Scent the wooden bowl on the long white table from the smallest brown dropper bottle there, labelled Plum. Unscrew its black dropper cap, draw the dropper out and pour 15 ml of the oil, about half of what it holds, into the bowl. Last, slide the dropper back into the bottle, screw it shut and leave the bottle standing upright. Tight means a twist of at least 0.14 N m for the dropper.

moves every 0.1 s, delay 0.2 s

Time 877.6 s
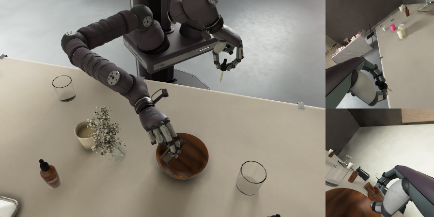C547 R510671366540568439527428436028t516518640i523561641m505560641r491537557l477536552e414651478 L556648440500600500400500501017t515474640i523443640m506443640r491464558l477465552e530595535

R502502503494499506500
R503503503492499508500e500512499
R503504503491499510500
R503503503491499509500
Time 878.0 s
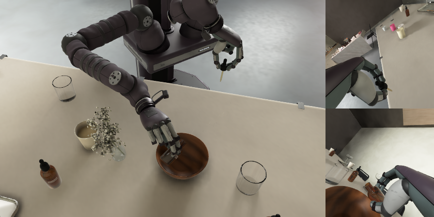C547 R510671366538567437530426440028t516518640i523561641m505560641r491537557l477536552e414652478 L556648440500600500400500501016t515474640i523443640m506442640r491464558l477465552e530595535

R503502503492499508500e500512500
R502501503493500507500
R501500502494500506500
R501499502495500506500
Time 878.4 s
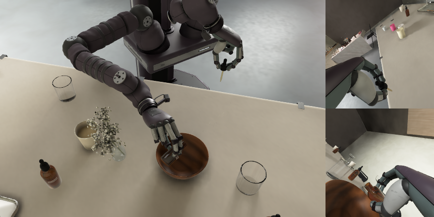C547 R511673366532564430539424448028t516518640i523561641m505560641r491537557l477536552e413656478 L556648440500600500400500501016t515474640i523443640m506442640r491464558l477465552e530595535

R502498502495500505500
R502498502495500505500
R502499502495500505500
R501499502495500505500
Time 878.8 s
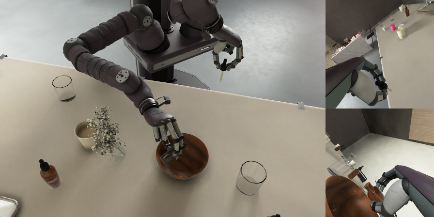C547 R511673366528561426543423453028t516518640i523561641m505560641r491537557l477536552e413658478 L556648440500600500400500501016t515474640i523443640m506442640r491464558l477465552e530595535

R501499503495500505500
R501498503496500504500
R501498502497500503500
R500498501498500502500
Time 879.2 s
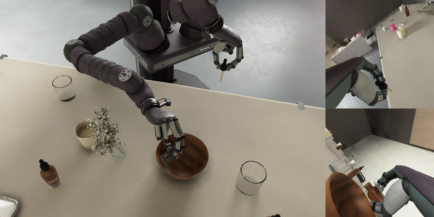C547 R511673366525559423547423457028t516518640i523561641m505560641r491537557l477536552e413660478 L556648440500600500400500501016t515474640i523443640m506442640r491464558l477465552e530595535

hold
hold
hold
hold
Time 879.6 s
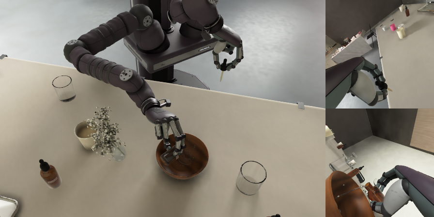C547 R511673366523557421550424459028t516518640i523561641m505560641r491537557l477536552e413660478 L556648440500600500400500501016t515474640i523443640m506442640r491464558l477465552e530595535

hold
hold
hold
hold
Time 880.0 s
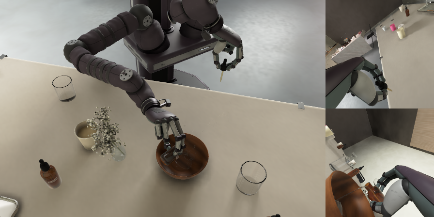C547 R511673366523557421550424459028t516518640i523561641m505560641r491537557l477536552e413660478 L556648440500600500400500501016t515474640i523443640m506442640r491464558l477465552e530595535

hold
hold
hold
hold
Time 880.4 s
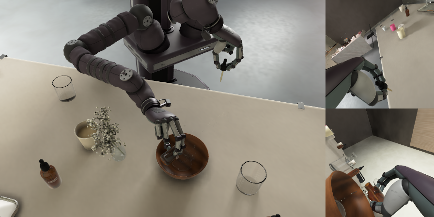C547 R511673366523557421550424459028t516518640i523561641m505560641r491537557l477536552e413660478 L556648440500600500400500501016t515474640i523443640m506442640r491464558l477465552e530595535

hold
hold
hold
hold
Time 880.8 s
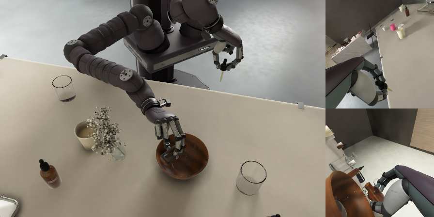C547 R511673366523557421550424459028t516518640i523561641m505560641r491537557l477536552e413660478 L556648440500600500400500501016t515474640i523443640m506442640r491464558l477465552e530595535

hold
hold
hold
hold
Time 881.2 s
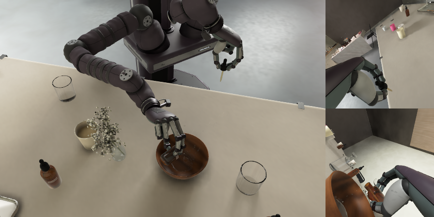C547 R511673366523557421550424459028t516518640i523561641m505560641r491537557l477536552e413660478 L556648440500600500400500501016t515474640i523443640m506442640r491464558l477465552e530595535

hold
hold
hold
hold
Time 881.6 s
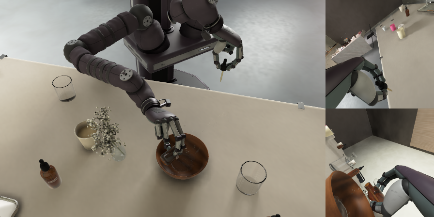C547 R511673366523557421550424459028t516518640i523561641m505560641r491537557l477536552e413660478 L556648440500600500400500501016t515474640i523443640m506442640r491464558l477465552e530595535

R501499501501500499500
R500499501503500497500e500501500
R500498500506500494500
R498497500509500490500
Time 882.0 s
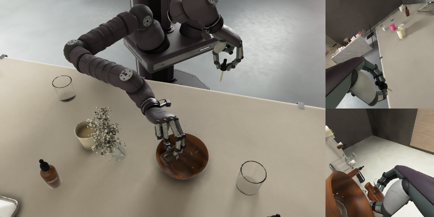C547 R511673366523557421549424459028t516518640i523561641m505560641r491537557l477536552e413660478 L556648440500600500400500501016t515474640i523443640m506442640r491464558l477465552e530595535

R497496499512500488500
R497495498513500486500 Lt501491498i499507497
R496493497513500486500
R496492497512500487500e501483500
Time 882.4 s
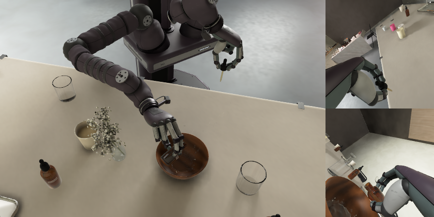C547 R511673366530563429541424450028t516518640i523561641m505560641r491537557l477536552e413658478 L556648440500600500400500501016t515474640i523443640m506443640r491464558l477465552e530594535

R496492498509500489500e501485500
R497493499506500493500e501490500
R499494500503500496500e500493501
hold
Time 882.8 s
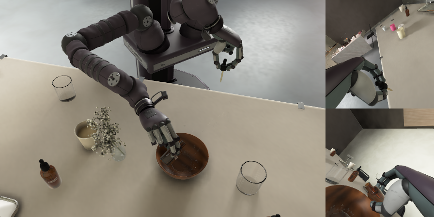C547 R510671365539567437530426440028t516518640i523561641m505560641r491537557l477536552e414652478 L556648440500600500400500501016t515474640i524444640m506443640r491464558l477465552e530595535

hold
hold
hold
hold
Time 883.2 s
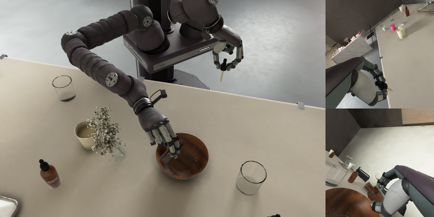C547 R510670365541568439528427438028t516518640i523561641m505560641r491537557l477536552e414650478 L556648440500600500400500501016t515474640i524444640m506443640r491464558l477465552e530595535

hold
hold
Lt502490498m501504498
hold
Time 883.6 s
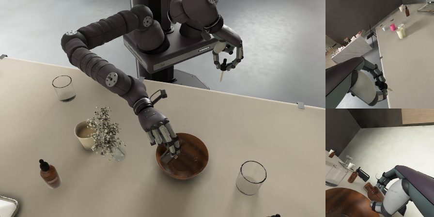C547 R510670365541568439528427438028t516518640i523561641m505560641r491537557l477536552e414650478 L556648440500600500400500501016t515474640i524444640m506443640r491464558l477465552e530595535

hold
hold
hold
hold
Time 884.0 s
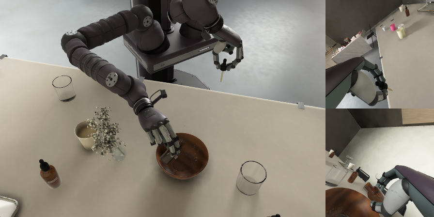C547 R510670365541568439528427438028t516518640i523561641m505560641r491537557l477536552e414650478 L556648440500600500400500501016t515475640i524444640m507443640r491464558l477465552e530595535

hold
hold
hold
hold
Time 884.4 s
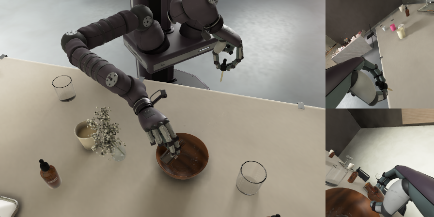C547 R510670365541568439528427438028t516518640i523561641m505560641r491537557l477536552e414650478 L556648440500600500400500501016t515475640i524444640m507443640r491464558l477465552e530595535

hold
hold
hold
hold
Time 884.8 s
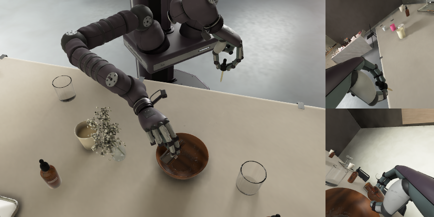C547 R510670365541568439528427438028t516518640i523561641m505560641r491537557l477536552e414650478 L556648440500600500400500501016t515475640i524444640m507443640r491464558l477465552e530595535

hold
hold
hold
hold
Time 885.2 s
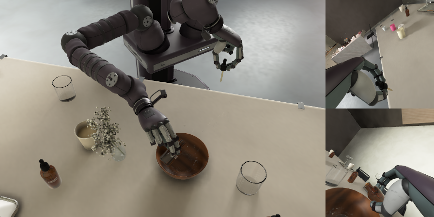C547 R510670365541568439528427438028t516518640i523561641m505560641r491537557l477536552e414650478 L556648440500600500400500501016t515475640i524444640m507443640r491464558l477465552e530595535

hold
hold
hold
R500498501501500499500
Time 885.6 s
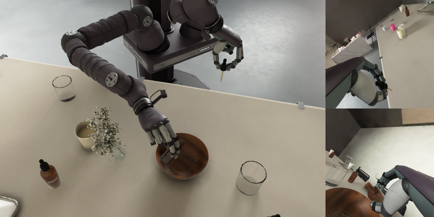C547 R510670365541568439528427438028t516518640i523561641m505560641r491537557l477536552e414650478 L556648440500600500400500501016t515475640i524444640m507443640r491464558l477465552e530595535

R500498501503500497500
R499497500505500495500
R499496500508500492500
R499495500511500489500
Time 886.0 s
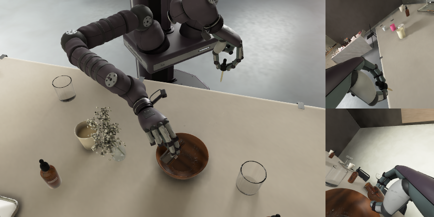C547 R510670365542568440527427437028t516518640i523561641m505560641r491537557l477536552e414649478 L556648440500600500400500501016t515475640i524444640m507443640r491464558l477465552e530595535

R501494501513500487500
R505495503513499489500
R511497505512497491500
R513497507510496493500
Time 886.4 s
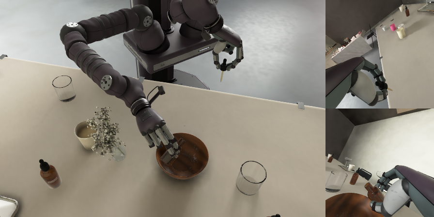C547 R510670365550569448519433428028t516518640i523561641m505560641r491537557l477536552e415642478 L556648440500600500400500501016t515475640i524444640m507443640r491464558l477465552e530595535

R515495508510495494500 Lt502491498i499505498
R520493512511493494500
R528492516512490495500
R535495521514487496500
